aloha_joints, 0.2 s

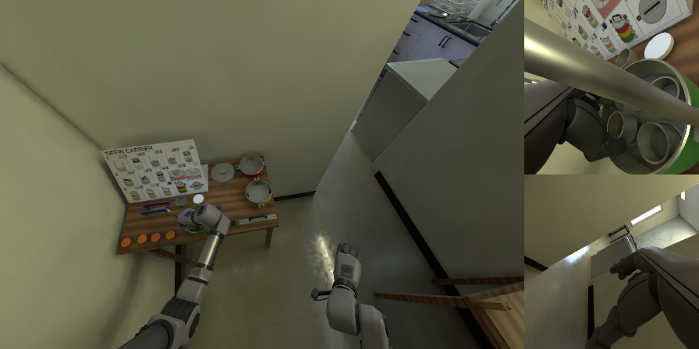R joints -29 12 132 159 54 -170, 362 -267 156, 25 -40 -88, 96 2 27, 96, tips 15 -12 123, 26 105 124, 5 106 125, -16 106 122, -40 102 103. L joints 5 0 76 -46 -86 68, 399 394 59, -31 19 -93, -36 -93 -7, 23, tips 15 -20 124, 23 -71 126, 5 -45 63, -12 -43 56, -28 -40 51. Torso joints 587. Base. Head 12 58. Camera 228 14 886, 53 11 -84, 21 -98 0
[0.093, -0.006, 1.333, -0.797, -1.506, 1.182, 0.24, 0.015, -0.020, 0.124, 0.023, -0.071, 0.126, 0.005, -0.045, 0.063, -0.012, -0.043, 0.056, -0.028, -0.040, 0.051, -0.499, 0.218, 2.301, 2.782, 0.934, -2.969, 1.00, 0.015, -0.012, 0.123, 0.026, 0.105, 0.124, 0.005, 0.106, 0.125, -0.016, 0.106, 0.122, -0.040, 0.102, 0.103, 0.587, 0.000, 0.000, 0.000, 0.206, 1.004]

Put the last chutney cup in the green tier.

[0.095, -0.007, 1.294, -0.800, -1.478, 1.209, 0.09, 0.017, -0.032, 0.122, 0.022, -0.059, 0.123, 0.005, -0.044, 0.063, -0.012, -0.042, 0.056, -0.027, -0.040, 0.051, -0.499, 0.218, 2.301, 2.782, 0.934, -2.969, 1.00, 0.015, -0.012, 0.123, 0.026, 0.105, 0.124, 0.005, 0.106, 0.125, -0.016, 0.106, 0.122, -0.040, 0.102, 0.103, 0.587, 0.000, 0.000, 0.000, 0.206, 1.004]
